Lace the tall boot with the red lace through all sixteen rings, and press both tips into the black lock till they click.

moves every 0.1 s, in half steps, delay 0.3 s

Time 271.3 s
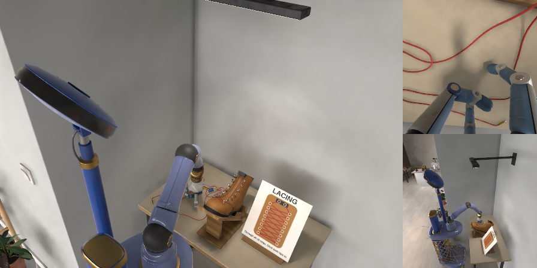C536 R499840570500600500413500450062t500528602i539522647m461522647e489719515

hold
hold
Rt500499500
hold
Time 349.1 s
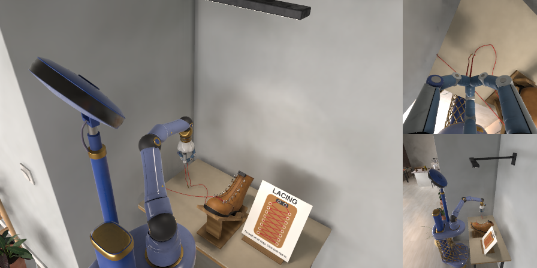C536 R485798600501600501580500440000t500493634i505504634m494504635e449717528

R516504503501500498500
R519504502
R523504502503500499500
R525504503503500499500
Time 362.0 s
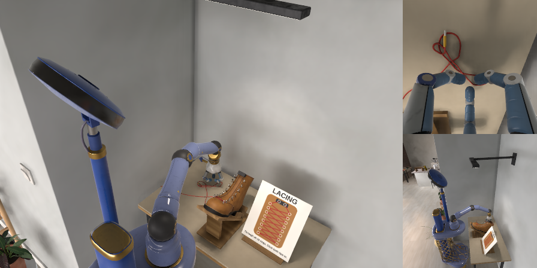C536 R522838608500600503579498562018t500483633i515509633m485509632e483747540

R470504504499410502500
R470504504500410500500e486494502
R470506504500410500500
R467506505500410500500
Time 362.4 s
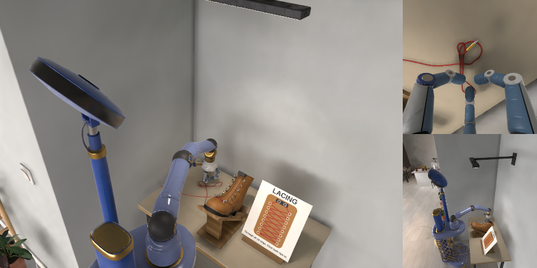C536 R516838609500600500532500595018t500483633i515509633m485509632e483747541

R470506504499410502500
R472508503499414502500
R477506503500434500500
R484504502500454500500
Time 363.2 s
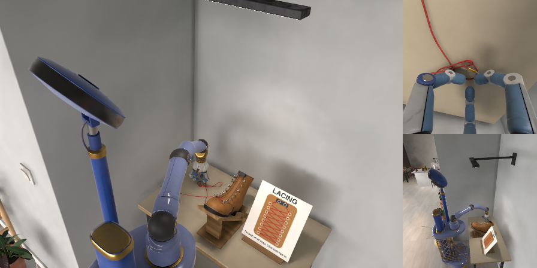C536 R505841611500600500429500571018t500483633i515509633m485509632e480746541

Rt500504503
Rt500504504
Rt500508498
Rt500510495
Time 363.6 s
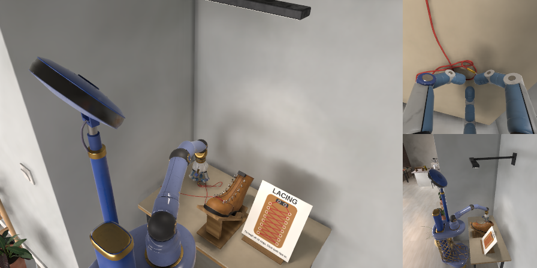C536 R505841611500600500428500570018t500483633i515509633m485509632e480745541

Rt500510495
Rt500510494
Rt500510494
Rt500509494
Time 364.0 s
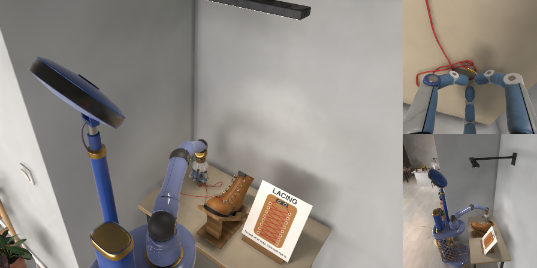C536 R505841611500600500428500570012t500492632i515509633m485509632e480745541

Rt500509493
Rt500509493
Rt500508493
Rt500508492
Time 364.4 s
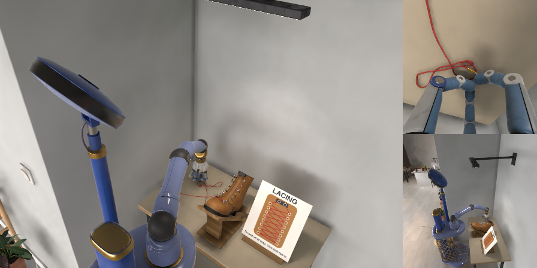C536 R505841611500600500428500570010t500504625i515509633m485509632e480745541

R500502500t500508492
R500510496500504500500t500507492
R497520492500510500500t500507491
R496524489500512500500t500506491
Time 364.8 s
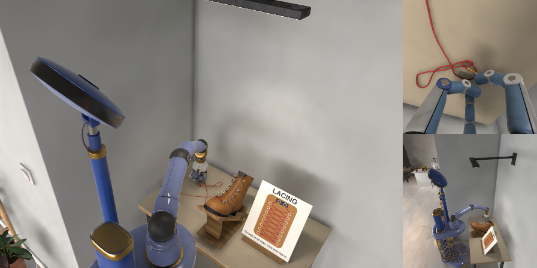C536 R505841611500600500428500570016t500514616i515509633m485509632e480745541

R496524489500512500500t500506491
R499520493t500505492
R501516494
R502512496
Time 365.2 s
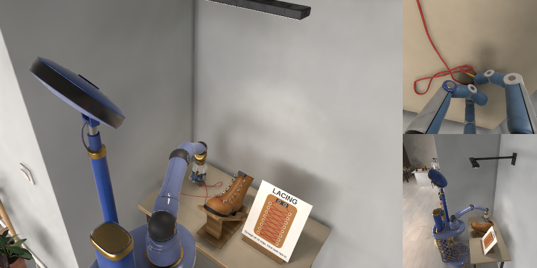C536 R504845609500600500433500574022t500523605i515509633m485509632e479746541

R501510498
R500506500t500501500
Rt500501501
hold
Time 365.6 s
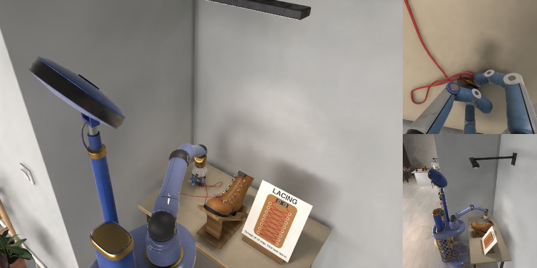C536 R504848608500600500435500576025t500527599i514509632m485509632e479747541

Rt500499498
Rt500499499i497498501m503498501
Rt500499499
Rt500500499i497498501m504498501
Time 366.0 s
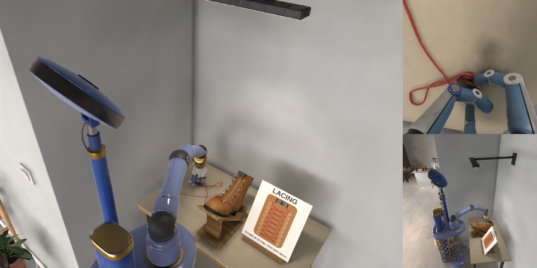C536 R504849608500600500435500576025t500528599i514508631m485509632e479747541

R501504498i496498500m504498501
Rt500500501i496498500m504498501
Ri496498499m504498500
Rt500500502i496497499m504498500
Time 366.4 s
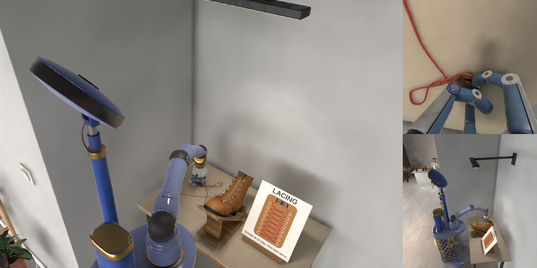C536 R504849608500600500435500576019t500527597i511506631m489507633e479747541

Rt500501502i496497499
Rt500501501i496498499
Rt500500498i496499499
Rt500499499
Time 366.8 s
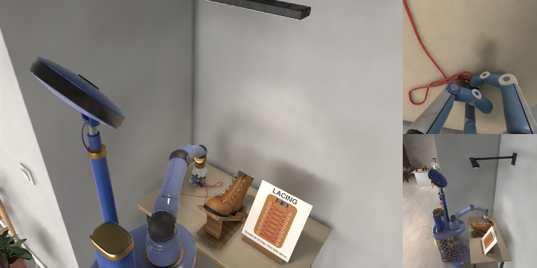C536 R504848608500600500435500576014t500527600i508504631m491505633e479747541

Rt500499499
Rt500499499
R501502498t500500499
R501496498
R501488498t500501501
R500482500
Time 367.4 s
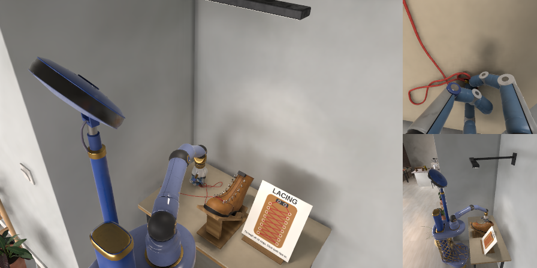C536 R504848608500600500435500576014t500527598i507503632m491504633e479747541

R500478500t500501502m503499499
R500480500
R500482500
R500488500
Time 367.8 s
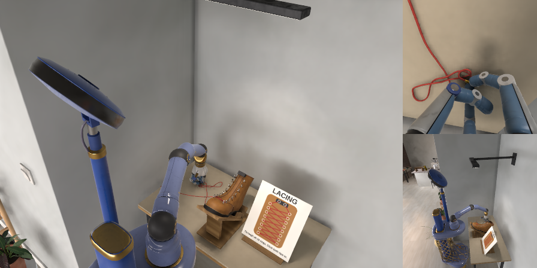C536 R504845608500600500435500576014t500528599i507503632m491504634e479745541

hold
hold
hold
R497478503
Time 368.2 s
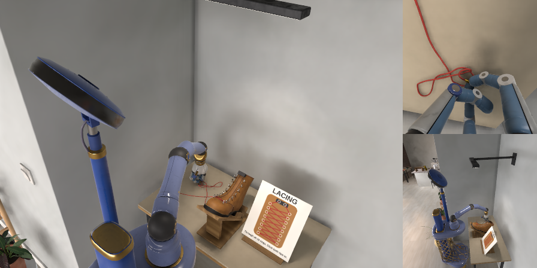C536 R504843608500600500435500576015t500528600i508503632m491504634e479743540

R494454504
R492438503e483468494
R492432503500504500500e484466493
R493426497498522499500
R494420489498544499500
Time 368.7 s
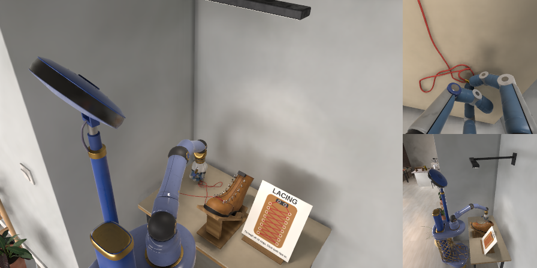C536 R503835609500600500435500576014t500528600i508503632m491504634e477739539

R494412480500560500500
R494408473500570500500
R495406472498574499500
R498406471498574499500
